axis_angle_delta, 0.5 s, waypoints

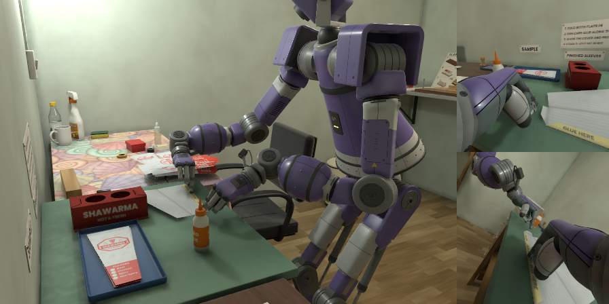R 471 -135 10, 4 52 -85, 5 85 52, 0, tips 21 44 80, 17 48 125, 6 43 74, -10 40 67. L 467 58 25, 60 -24 -76, -67 -68 -31, 0, tips 21 -44 81, 17 -48 125, 6 -44 74, -10 -40 66. Base. Camera 675 989 458, -27 -92 -27, -96 29 -1

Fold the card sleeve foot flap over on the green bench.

right position: -0.1 0.1 -1.4; rotation: -0.89 0.41 -0.18 1.1; thumb: 0.0 0.0 0.0; index: 0.1 -0.7 -0.2; middle: 0.0 0.0 0.0; ring: 0.0 0.0 0.0
left position: 0.1 0.0 -1.3; rotation: 0.06 0.98 -0.19 0.1; thumb: 0.0 0.0 0.0; index: 0.0 0.0 0.0; middle: 0.0 0.0 0.0; ring: 0.0 0.0 0.0
base: 0.0 0.0 0.0
